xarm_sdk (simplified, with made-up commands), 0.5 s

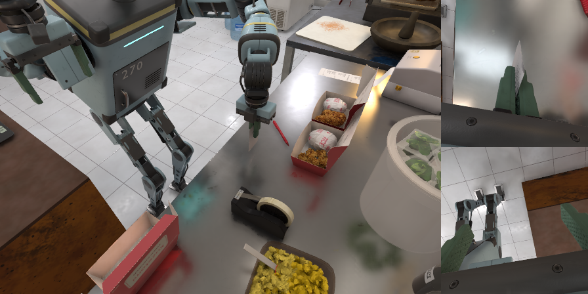R 277 -333 370, 0 0 -100, 0 -100 0, 110. L 565 22 84, 3 -3 -100, 100 5 2, 2. Camera 844 -515 670, -42 53 -73, 81 58 -4
right.set_servo_cartesian([276.7, -333.1, 369.8, -179.9, 0.0, 0.0])
right.set_gripper_position(850)
left.set_servo_cartesian([564.7, 22.2, 83.9, 178.6, 1.7, 92.8])
left.set_gripper_position(14)

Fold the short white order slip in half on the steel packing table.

right.set_servo_cartesian([276.3, -332.3, 370.0, -180.0, 0.0, 0.0])
left.set_servo_cartesian([550.3, 31.9, 78.8, 159.2, 11.2, 56.3])
left.set_gripper_position(3)
